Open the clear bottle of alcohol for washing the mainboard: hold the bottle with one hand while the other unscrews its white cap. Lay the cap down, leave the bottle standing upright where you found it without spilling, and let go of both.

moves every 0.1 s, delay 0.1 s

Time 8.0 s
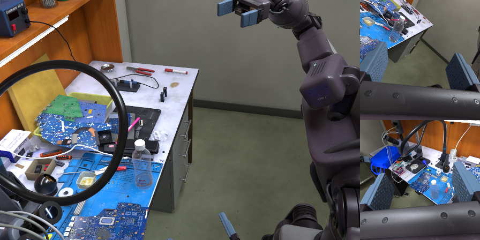C537 R534578477417506445444497583094e623619558 L506629334473507596589465528094e575688271

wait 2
Re495504501
Re492507502
Re490508502
Re489508502
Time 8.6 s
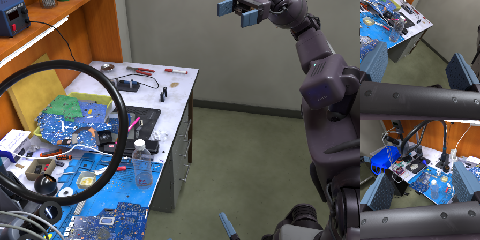C537 R534578477417506445444497583094e622620558 L506629334473507596589465528094e575688271

Re490507502
Re490507502
Re489509501 Le498501500
Re489509501
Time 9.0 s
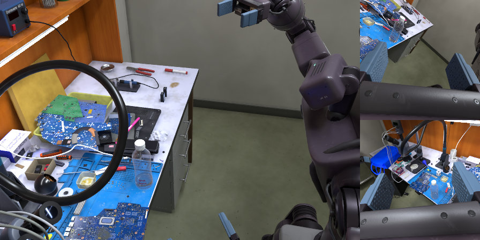C537 R534578477417506445444497583094e618623559 L506629334473507596589465528094e575688271

Re488509501
Re486509500
Re485512501
Re482512500
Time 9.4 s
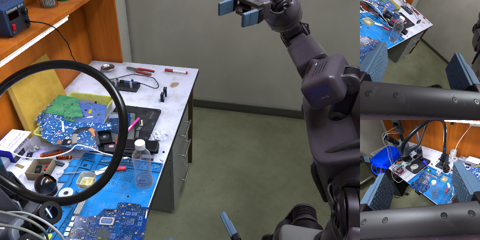C537 R535578477417506445444497583094e612627559 L506628334473507596590465528094e575688271

Re483511500
Re482512499
Re481512498
R501500500e479514498
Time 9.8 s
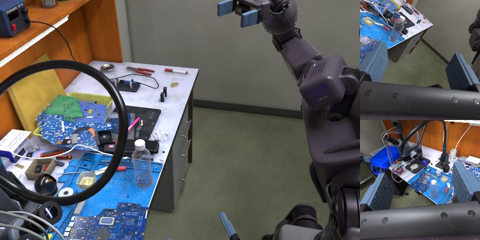C537 R534578477417506445444497583094e605633559 L506629334473507596589465528094e575688271

Re477514497
Re476513496
R499500499500500499500e477511496 L500500501
R496504497499500496500e486504497 L502503506
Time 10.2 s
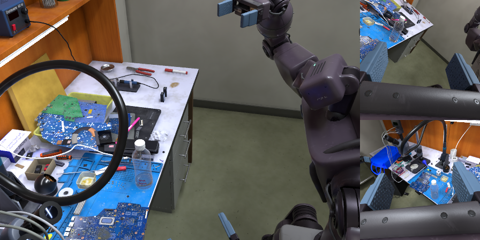C537 R534578478417506445444497583094e595638558 L506629334473507596589465528094e575689271

R490511495497501492500 L502509513500500501500
R480522490494502485500 L502518526499500502500
R472531485492504478500 L502525537499500503500
R467536483490506474500e499469501 L501529543499500503500
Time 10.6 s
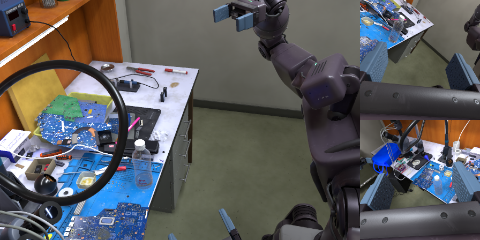C537 R530583475418514445446508584094e592637557 L506633340473508596590467528094e576691273

R466538483490507473500e478481495 L500530545499501503500
R466539483490508472500e463491491 L498530547499501503500
R465540482490510472500e456496487 L495530547499500504500
R466539481491512473500 L494529547499500504500
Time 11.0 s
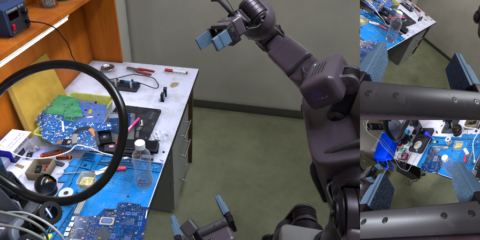C537 R515599467423538449463539584094e585628556 L506645359473508596592471528094e575697278

R465539480492514472500 L492530548499500504500
R464541481492516472500 L489531548499500504500
R464541482493517473500 L487531548499500504500e482519530
R466540483494519473500 L486530548499499505500e483521535
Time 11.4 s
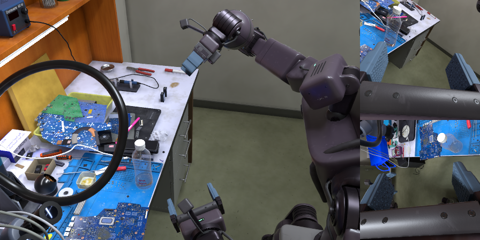C537 R500616459434562457500557582094e564630547 L503658379473507596593477528094e568703286

R467539483495520473500 L484530548499497505500
R466540484497522474500 L481531547499493505500
R466539485498524474500 L479531546499490506500
R468537487500527475500 L478531544499487507500
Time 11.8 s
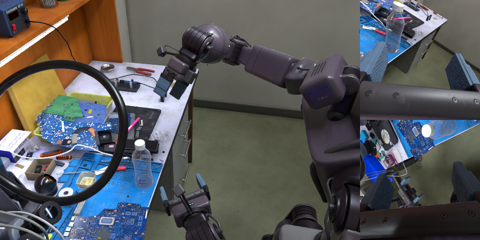C537 R485633452453582468546554571094e546633534 L496671400468506595593484533094e562712302

R468537489502528476500 L477532542499484507500
R470536491504529477500 L476533540499481507500
R473534494505530477500 L476533537498480507500
R478527497506528481500e479492468 L478531531499481505500
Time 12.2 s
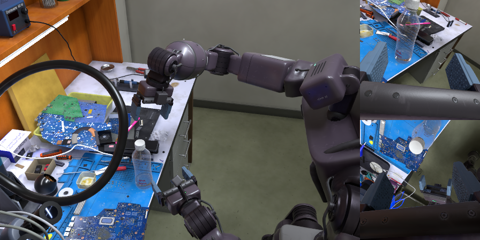C537 R472649446477596485585528544094e532636518 L486685418448503585585495552094e567723326

R482521500507524485500e485486475 L480528523500483503500e533508566
R488513502506517490500e490487482 L486521514500488501500e528503553
R494507502503511494500e495492490 L492514508500493500500e518500534
R497504501501505497500e498496496 L496508503500496500500
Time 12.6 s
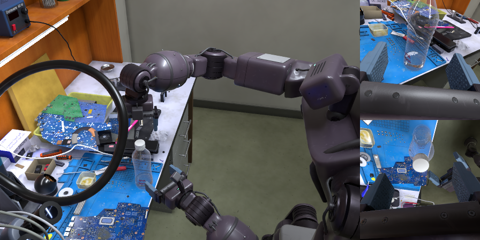C537 R464658446497600499599503512094e525632506 L479696428430500571571500570094e579727352

R499501501
hold
hold
R500503498500500500494 L496503504
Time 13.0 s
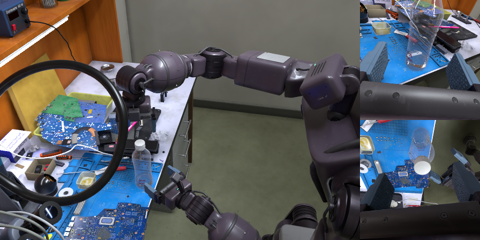C537 R463659446500600500600500508094e525631505 L478697429427500569569500573094e582727356

R501507497 L491505509e496498513
R501512495 L485507516e494496524
R501516494 L481508522e488495526
R501518494501500501494 L478508525
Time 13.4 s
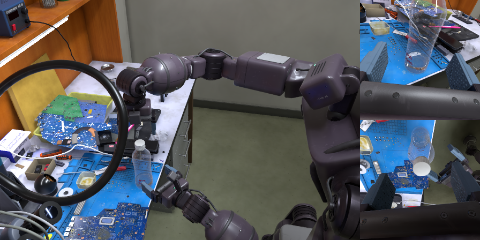C537 R463662445500600500600500508088e524632505 L474699433427500569569500573094e580726361

R501520496 L477506524499500500494
R501518498500500500494 L478503522
R501515499 L482502518
R500510499500500500494 L487501512
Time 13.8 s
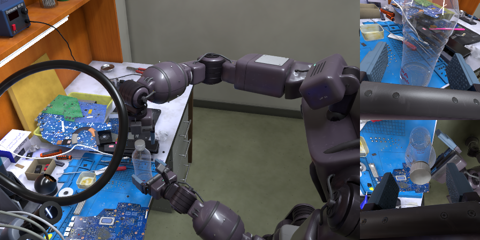C537 R464670443500600500600500508076e524636505 L465702443428500569569500572094e571723369

R500506500 L493500508500500500494
R500503500500500500494 L497500504
L499500501500500500494
R500500500500500500494
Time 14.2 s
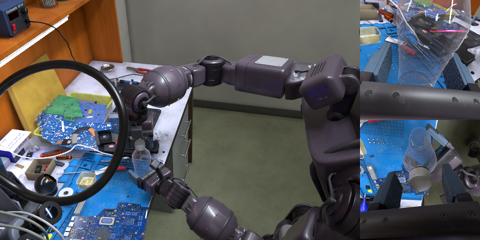C537 R464673443500600500600500508064e524638505 L461702447427500569569501573082e567722372

L500500499500500500494
hold
L500500500500500500494
hold
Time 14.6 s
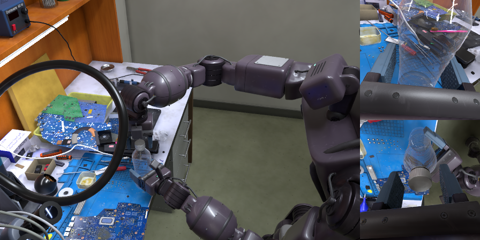C537 R464673443500600500600500508058e524638505 L461702447427500569569501573070e567722371

L500500500500500500494
hold
L500500500500500500494
hold
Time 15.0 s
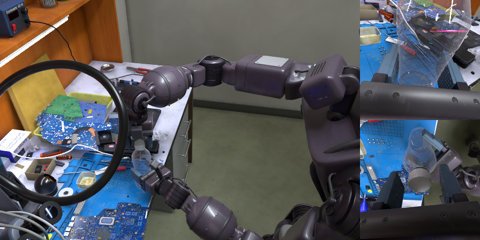C537 R464673443500600500600500508058e524638505 L461702447427500569569501573058e567722372

hold
L500500500500500500494
hold
L500500500500500500494
